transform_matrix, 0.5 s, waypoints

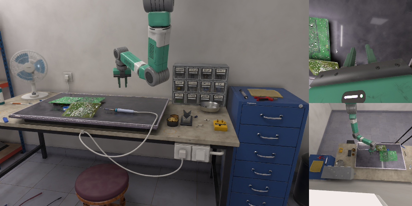R 503 46 915, 27 -6 -96, -22 -98 0, 30. Base. Camera -854 362 1236, 88 -35 -31, -37 -93 0
matrix: 0.938 -0.218 0.269 0.503 -0.209 -0.976 -0.061 0.046 0.276 0.001 -0.961 0.915; gripper: 0.030
base: 0.000 0.000 0.000

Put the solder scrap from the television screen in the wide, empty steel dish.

matrix: 0.886 -0.460 0.062 0.525 -0.459 -0.888 -0.033 0.177 0.070 0.001 -0.998 0.891; gripper: 0.018
